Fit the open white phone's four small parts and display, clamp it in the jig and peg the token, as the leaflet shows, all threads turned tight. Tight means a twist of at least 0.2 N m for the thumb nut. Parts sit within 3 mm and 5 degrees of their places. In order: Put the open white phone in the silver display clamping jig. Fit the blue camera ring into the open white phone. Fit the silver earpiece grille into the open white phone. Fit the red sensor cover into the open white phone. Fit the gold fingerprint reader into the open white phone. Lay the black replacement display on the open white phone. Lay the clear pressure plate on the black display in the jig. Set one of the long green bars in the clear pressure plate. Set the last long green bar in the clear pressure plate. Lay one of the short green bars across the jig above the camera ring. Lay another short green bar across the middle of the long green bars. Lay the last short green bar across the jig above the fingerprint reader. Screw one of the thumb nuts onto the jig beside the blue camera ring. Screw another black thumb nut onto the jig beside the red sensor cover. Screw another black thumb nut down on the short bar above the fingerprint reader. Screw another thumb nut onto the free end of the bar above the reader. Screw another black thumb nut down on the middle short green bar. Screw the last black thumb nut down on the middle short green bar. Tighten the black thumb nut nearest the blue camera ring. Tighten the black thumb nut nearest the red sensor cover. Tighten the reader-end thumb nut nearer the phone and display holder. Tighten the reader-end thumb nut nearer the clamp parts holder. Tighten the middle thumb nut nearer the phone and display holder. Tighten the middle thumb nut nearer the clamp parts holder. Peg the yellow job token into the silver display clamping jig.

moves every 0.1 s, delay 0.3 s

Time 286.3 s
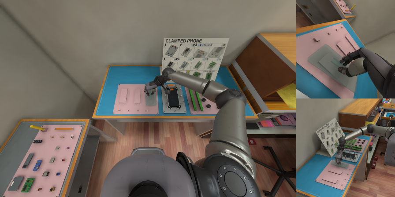C560 R504641343500600500400500501009t512527604i521548606m505550605r492534553e578581294 E500559

R499500499t503515495i498491497r500500498
R499502499
R499506499
R499508499m499494497r500501498e499508499
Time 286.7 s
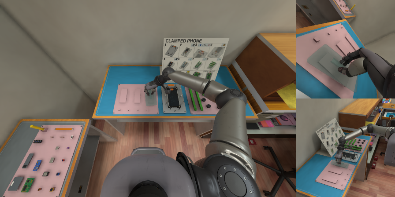C560 R504641343500600500400500501009t512527604i521548606m506549605r492534550e578581294 E500559

R499508499
R499506499
R499503499
Rr500501499
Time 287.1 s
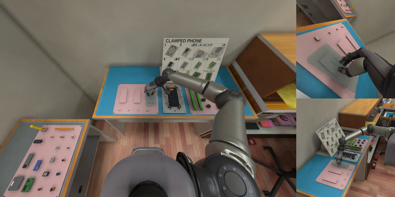C560 R504644343500600500400500501009t512527604i521547606m505549605r492535548e577582294 E500559

hold
hold
Rt502508498i499495498m500497499
Rt500501500i500500501m500499500r500499501
Rt500499500i500502500m500502500
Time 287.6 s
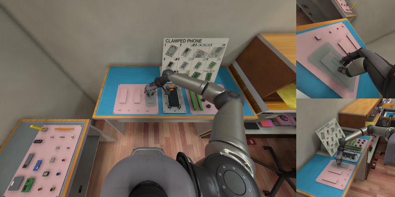C560 R504644343500600500400500501009t512526604i521547606m505549605r492536547e577583294 E500559

Rt500498500i500503500m500503500
Rt500497500i500506500m500504500
Rt500492500i500511499m500508500r500500502
Ri499511499m500508500r500499504
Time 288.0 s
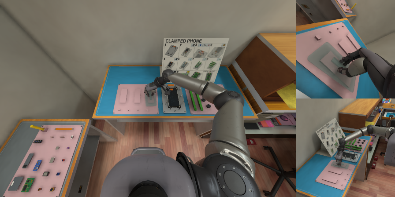C560 R504644343500600500400500501014t512524605i521550606m505551605r492535548e577583294 E500559

Rt501496500r500499505
Ri499503500m500503500r500499505
hold
Rr500500502
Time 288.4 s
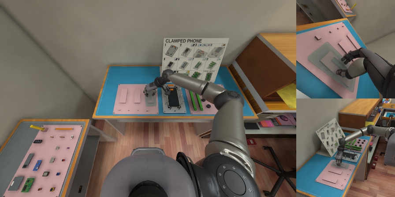C560 R504644343500600500400500501031t512517605i520561605m505560605r492534552e577583294 E500559

hold
R499497499
R499492499
R499489499
R499487499
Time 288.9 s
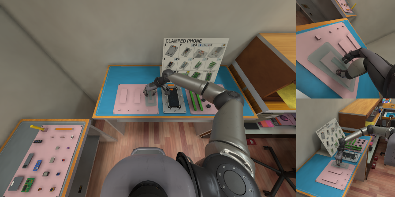C560 R504644343500600500400500501031t513517605i520561606m505560605r492534555e577583294 E500559

hold
R499497500
R499502500
hold
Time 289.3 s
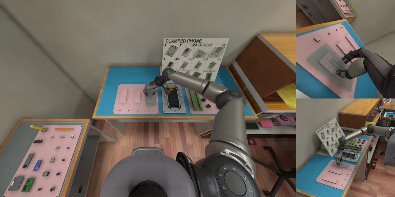C560 R504641343500600500400500501031t513517605i520561606m505560605r492534555e578581294 E500559

hold
hold
hold
R500502499500498500500
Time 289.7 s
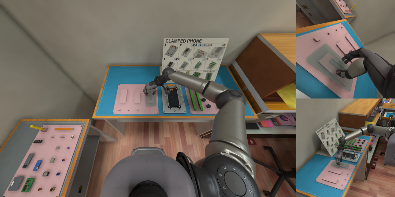C560 R504641343500600500400500501031t513517605i520561606m505560605r492534555e578582294 E500559

R501506499500496500500
R501508499500494500500
R501509499500493500500t500505500i500495500m500496500
Rt500506500i500494500m500495500
R500503499t500506500i500494500m500495500
Rt500505500i500494500m500495500
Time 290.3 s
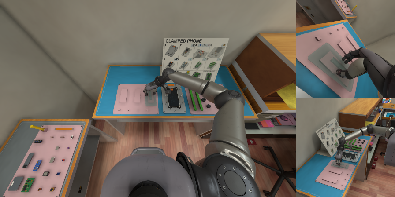C560 R504643343500600500400500497031t513518605i520561606m505560605r492534555e577583294 E500559

Rt500505500i500494500m500495500
Rt500506500i500494500m500495500
Rt500507500i500498500m500495500
Rt500507499m500500499
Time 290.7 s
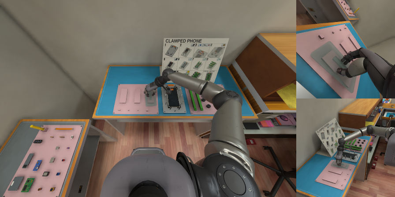C560 R505644343500600500400500493018t513524605i520553606m505554605r492534555e576583295 E500559

Rt500504499i500496499m500498499
R500498499t500509497i499492498m500495498r500500499
R499494499t501513495i498490497m500492497r500500497
R499491499t501515495i498490497m500492497
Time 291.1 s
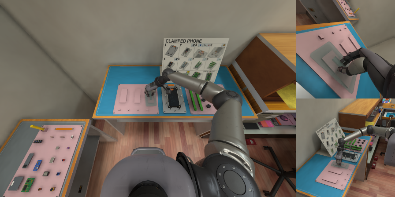C560 R505644343500600500400500493012t513528605i520552606m505552606r492534555e576583295 E500559

R499489500t502516494
R499491499r500500498
Rr500500498
R499497499
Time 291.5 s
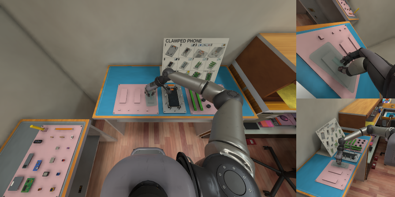C560 R505643343500600500400500493009t512528605i520549606m506550605r492534553e577582295 E500559

Rt502515495r500500498
hold
hold
R499492499r500501498
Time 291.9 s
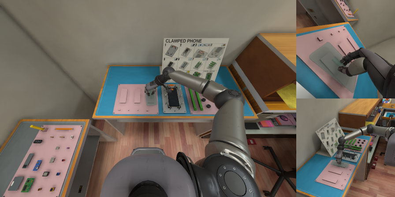C560 R505641343500600500400500493009t513528605i520549606m506550605r492534550e577582295 E500559

R500484499
R503471499
R509461499e511485495
R523458498500502500500t503515495r500501499e520484488
R539462496499503500500e527487481
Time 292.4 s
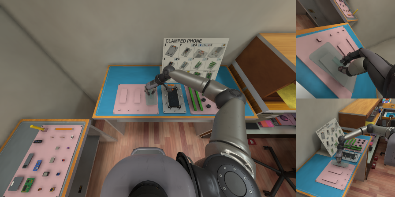C560 R505637343500600500400500493009t513528605i520549606m506550605r492535548e578580294 E500559

R554474495499505500500e534492472
R564485495499505501500
R568495494499506500500
R567499495499506500500
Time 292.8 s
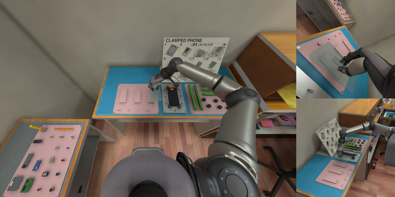C560 R516625342500600500400500496009t513528605i520549606m506550605r492536547e585575289 E500559

R556506495499505500500
R542512496
R526520497499502500500
R514525499
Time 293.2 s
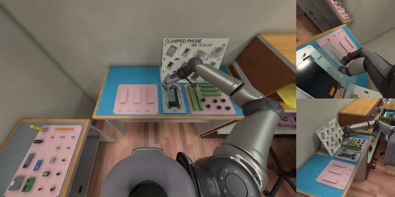C560 R539625341499600499400499503009t513528605i520549606m506550605r492536547e595575279 E500559

R505528499
R501529499e499513499
R499526499
R499522499
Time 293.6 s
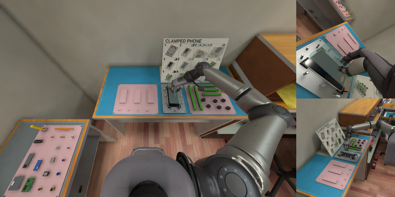C560 R544632340499600498400499504009t513528605i520549606m506550605r492536547e597577276 E500559

R499513500
hold
hold
R499500499
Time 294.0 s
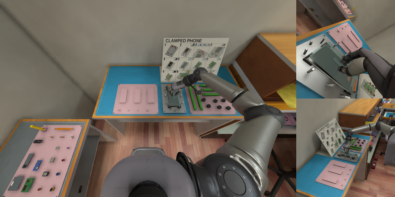C560 R544639340499600498400499505009t513528605i520549606m506550605r492536547e596580277 E500559

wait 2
R499500499500498501500
R498502499501496501500
hold
R498501500500498501500
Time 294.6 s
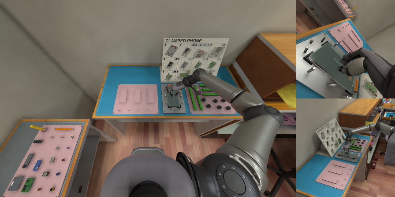C560 R544640340499600498400499504009t513528605i520549606m506550605r492536547e596580277 E500559

hold
hold
hold
R499499500501500501500
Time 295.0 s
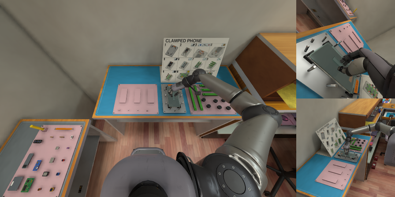C560 R544641340497600498400497501009t513528605i520549606m506550605r492536547e595580278 E500559

R499499500502500503500
hold
R500499500501500503500
hold
R499500499
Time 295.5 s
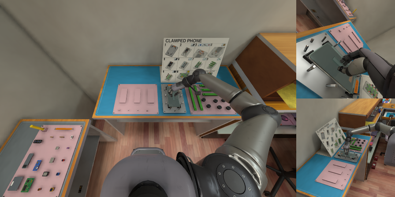C560 R544641340495600499400495501009t513528605i520549606m506550605r492536547e596581277 E500559

R499500498
R499499497
R499499497
R499500498
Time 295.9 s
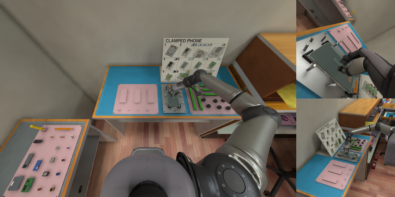C560 R544641340493600499400493501009t513528605i520549606m506550605r492536547e596581277 E500559

R499500499499500500500
hold
R499500499
R500500499
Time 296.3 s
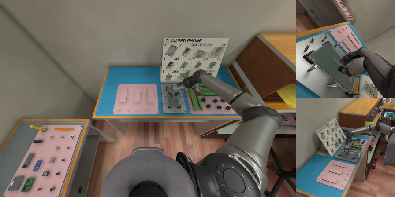C560 R544641340493600499400493501009t513528605i520549606m506550605r492536547e596581277 E500559

R501500499
R502499499
R501499499500500499500
R500500499500500498500
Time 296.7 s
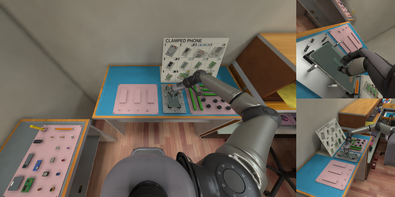C560 R544641340493600498400493501009t513528605i520549606m506550605r492536547e596581277 E500559

R499501499500500497500
R499501499500500496500
R499500500
R499500500
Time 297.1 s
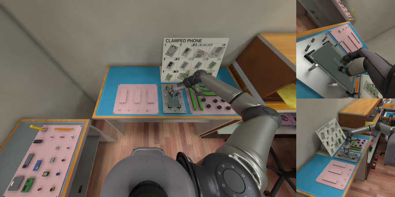C560 R544642340495600498400495501009t513528605i520550606m506550605r492536547e596581277 E500559

hold
hold
Rt500507498i499495499m499497499
Rt500499500i500499500m500499500
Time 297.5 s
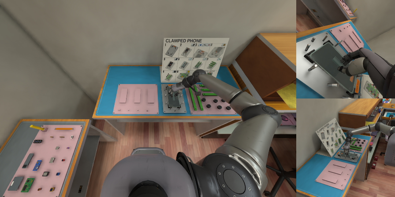C560 R544642340497600498400497501009t513528605i520550606m506550605r492536547e596581278 E500559

Rt500498500i500501500m500501500
Rt500497500i500503500m500503500
Rt500497500i500504500m500504500
R499499499t500492500i500510499m500508500r500499502
R499494499t500490500r500499504
R499487499t500491500i500505499r500498505
R500474500t499497500r500499505
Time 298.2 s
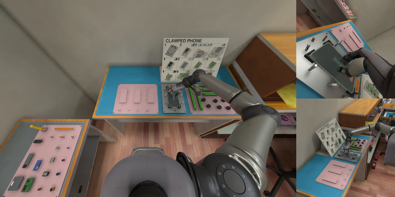C560 R544642340497600498400497501016t513525605i520554607m506554606r492536547e595581278 E500559

R503464500t500503500i500498500m500499500r500500505
R516463502t500504500r500500503
R532470503500500499500r500500502
R548482506
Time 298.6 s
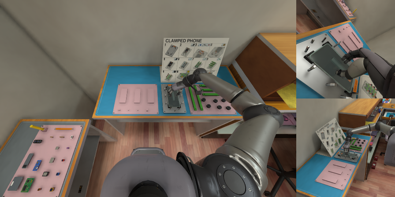C560 R544637340497600498400497501031t513516605i520560605m506560606r492534553e596578277 E500559

R558491507501500499500e505500493
R561499508501500498500
R559505507
R548512505501499498500
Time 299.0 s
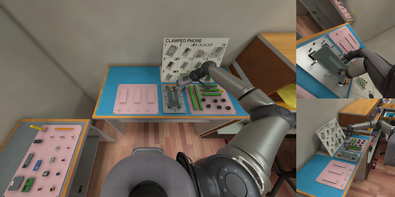C560 R555628342498600498400498501026t513520605i520559606m506558606r492534555e598575274 E500559

R535519504
R521526502
R512529501
R506527500
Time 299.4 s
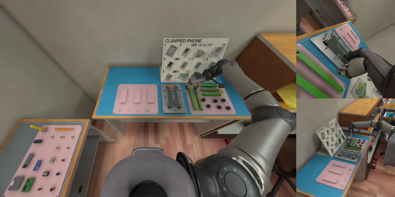C560 R573630344499600499400499501026t513520605i520559606m506558606r492534555e598577275 E500559

R502522499
R500513499
R499506499
hold
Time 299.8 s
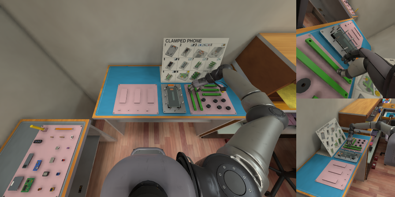C560 R578639344500600500400500500026t513520605i520559606m506558606r492534555e596580276 E500559

hold
hold
R499502500
R498506500
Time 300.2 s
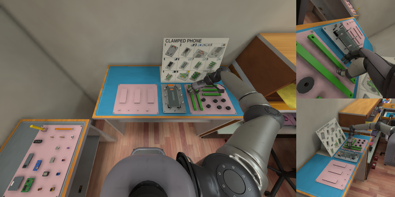C560 R578642344500600500400500500026t513520605i520559606m506558606r492534555e596580276 E500559

R498509500
R498509500t499504500i500495500m500495500
R499506499t499505500i500494500m500494500
Rt500505500i500494500m500494500
Rt500505500i500494500m500494500
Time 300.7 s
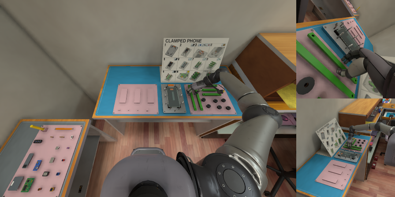C560 R578644345500600500400500500024t513521605i520558606m506557606r492534555e596581277 E500559

Rt500505500i500494500m500494500
Rt500505500i500494500m500494500
Rt500504499i499497499m499497499
Rt501511496i498495498m499495497r500500498
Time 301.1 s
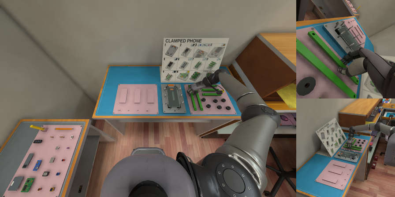C560 R578645345500600500400500500011t513526605i521550606m506550606r492534555e595581277 E500559

Rt502518493i498493496m499493495
R499496500t502519493i498492497m500492496r500500497
R499492500i499491497m500491496
R499489500r500500498
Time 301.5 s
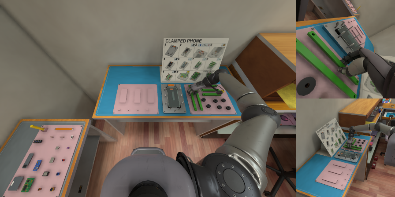C560 R578645344500600500400500500009t513527604i520549605m505549605r492534554e595581277 E500559

R499489499r500500498
R499492499r500500498
R499495499
Rr500500498
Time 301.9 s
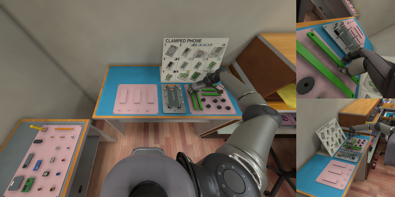C560 R578643345500600500400500500009t513528604i521549606m506549606r492534551e596580277 E500559

hold
hold
R499493499r500501498
R498486499
R496474500e504494494
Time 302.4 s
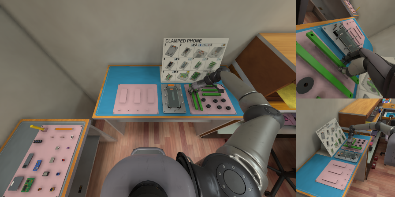C560 R578642344500600500400500500009t513528604i521549606m506549606r492534549e596580276 E500559

R491465500
R481460500500501500500r500501500
R468462499
R453472499499501500500
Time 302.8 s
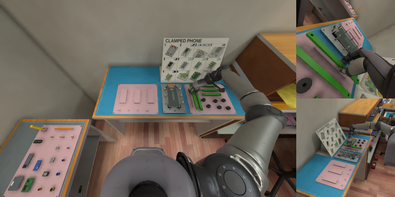C560 R577637345500600500400500500009t513528604i521549606m506549606r492535547e597578275 E500559

R442483499
R435492500499500501500
R433497500499500502500e490503513
R437500500
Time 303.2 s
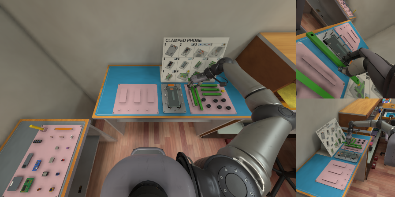C560 R564625345500600499400500501009t513528604i521549606m506549606r492536547e598574275 E500559

R443503499499501501500
R456509499
R469515499
R483521499
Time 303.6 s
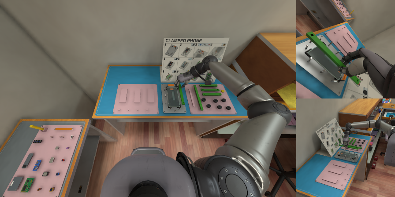C560 R546625345499600498400499501009t513528604i521549606m506549606r492536547e594575280 E500559

R492524499
R497523499
R498520499
R499512499
